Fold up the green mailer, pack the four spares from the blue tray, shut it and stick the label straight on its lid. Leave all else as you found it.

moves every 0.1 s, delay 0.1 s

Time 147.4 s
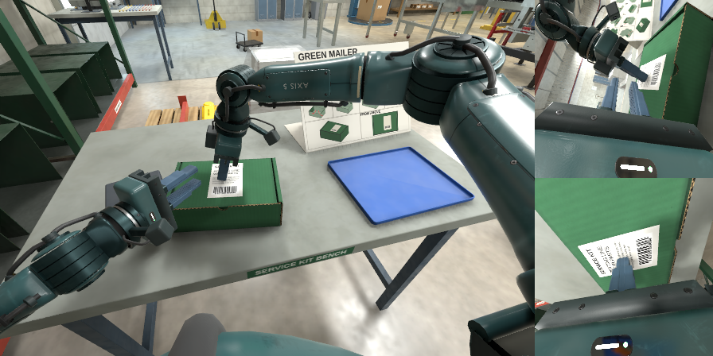C542 R473588350474597498506500400000e556524322 L463572335544512589511598482020e385585239

R500491491 L478492506486477481504
R501491479 L478493506486477481500
R502497471 L478493505486476481500
R501506479 L478494504486476481500
R500512493 L477495503486477482504
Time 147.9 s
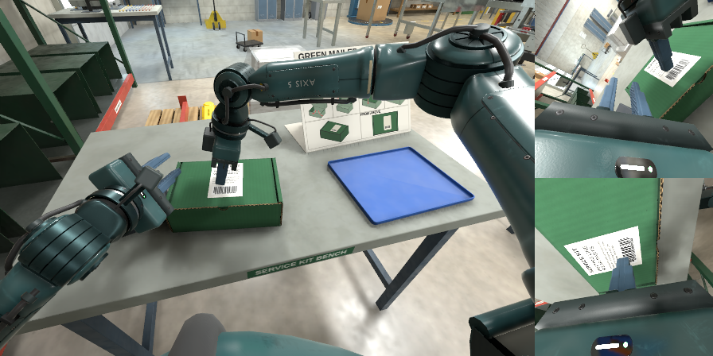C542 R474586341474597498506500400000e559521321 L452568338509527596553580472024e398594247

R500510499 L476497501485477482500
L477498499485477481500
L477500496486476481500
L478502494486477482504
L483504492488480484500
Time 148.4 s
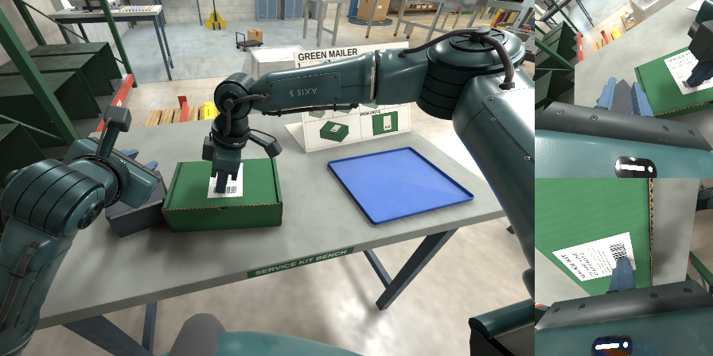C542 R474589340474597498506500400000e559522321 L439567337484552584585550485032e411595261

L488507492490483487500
L493508493490486488500e481479512
L496511493490486487500e444451510
L495514490489483486500e440441507
L495518489487481485504e459450505
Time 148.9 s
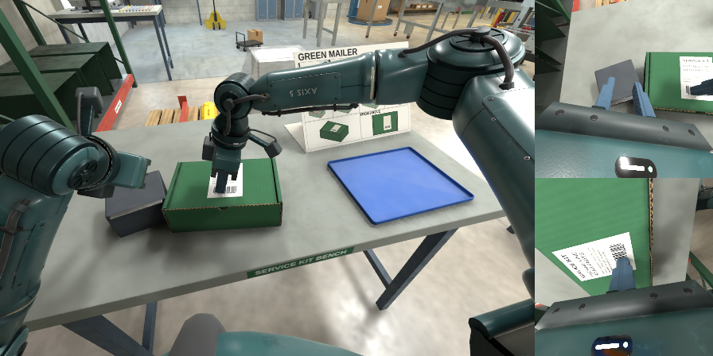C542 R474589340474597498506500400000e559522321 L434571333476571566596526506032e398579267

L498519488486480483500e476463504
L501521488486478481504e486475503
L502521489486479481500e493487501
L503521489488483485500e495496498
L503520489494491492500e493498493
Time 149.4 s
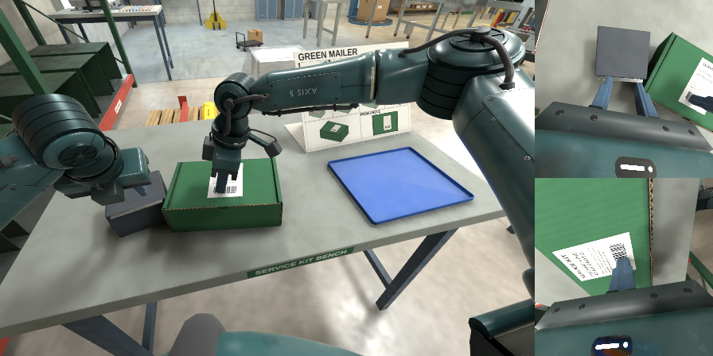C542 R474588340474597498506500400000e559522321 L434581327482591537592502540038e390567268

L503517490e492498492
L502509495e495498495
L500503499500500500503
hold
hold
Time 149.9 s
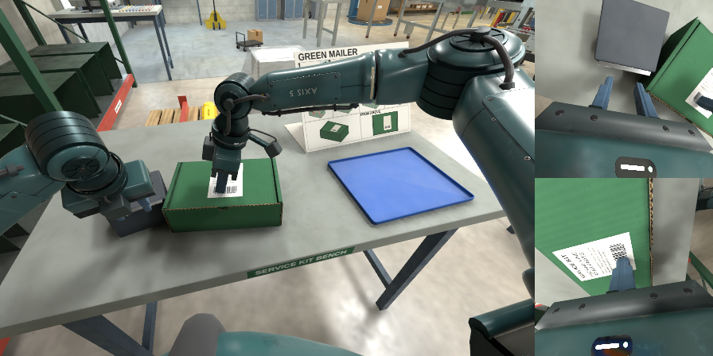C542 R474589340474597498506500400000e559522321 L435587323483593534589500545041e388567265

L500500500
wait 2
R500505498 L500506500e496496498
R499506498 L499512500499501500500e493493496
R499500501 L498515501e492492495
R499493507 L498515501499500499500e492492495
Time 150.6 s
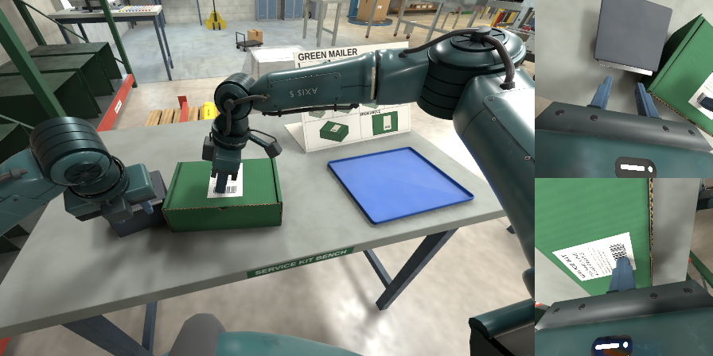C542 R473589340474597499506500400000e559522321 L434590323483593533590500544041e386565264

R498491520 L498515501e495497495
R498495529 L498514500499500499500
R499507521 L498515501
R500514508 L498514503
R500511501 L497514505499501500500
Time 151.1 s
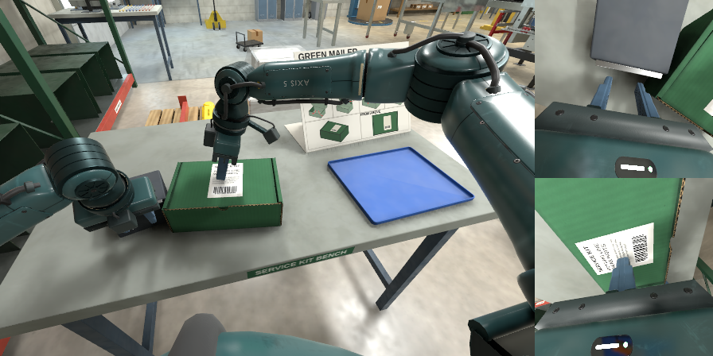C542 R473588349474597498506499400000e556524322 L433598324484593532590500544041e384565262

R500506500 L497513506
R500500503 L497510506
R500493509 L499506504
R498492520 L500503501
R498496527 L500501500
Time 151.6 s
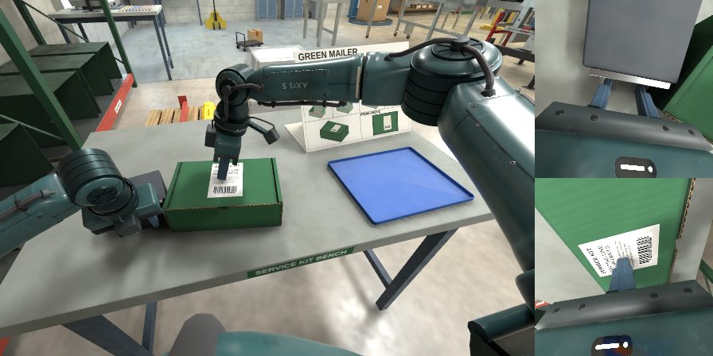C542 R473587352474597498506500400000e554524322 L432603326485594531590500543041e385567261

R499507520
R500513508 L500500500499500499500
R500511501
L500500500500500500500
R500508500500500499500
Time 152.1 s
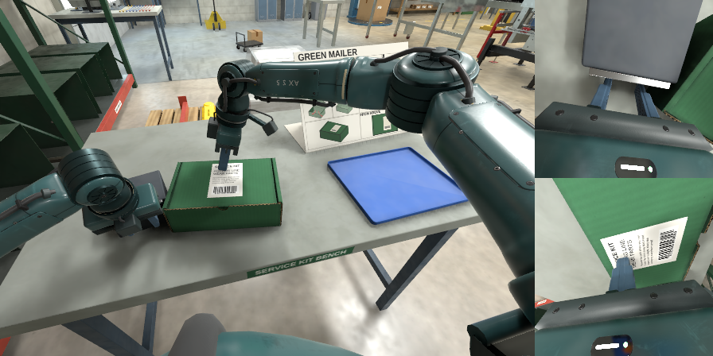C542 R472588359473596498506500400000e551527323 L432603326486594531590500543041e385567262

hold
hold
R507484498500500502540e511488499 L497501505
R516463495499500504500 L495501510500499500500
R533459489500500505500 L496499513500496500500
